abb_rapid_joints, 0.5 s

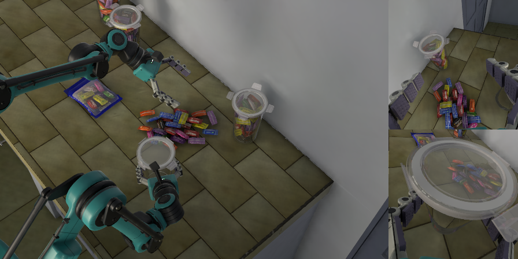R joints -3 48 163 55 64 107, 593 40 113, 40 76 -51, 88 -47 0, 97. L joints 10 40 117 51 69 106, 762 112 291, 47 -66 -58, -82 -58 0, 116. Torso joints 253. Camera 110 -668 1549, 38 42 -82, 76 -65 2
T_ROB_R: MoveAbsJ [-3.1,47.6,162.9,55.2,63.5,107.1], vmax, fine, tool0;
T_ROB_R: g_MoveTo 97.0;
T_ROB_L: MoveAbsJ [9.6,39.7,117.0,51.4,69.4,105.6], vmax, fine, tool0;
T_ROB_L: g_MoveTo 115.7;
Set_torso [252.8];

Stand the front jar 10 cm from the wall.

T_ROB_R: MoveAbsJ [-1.5,42.1,157.5,55.6,64.8,106.1], vmax, fine, tool0;
T_ROB_R: g_MoveTo 87.3;
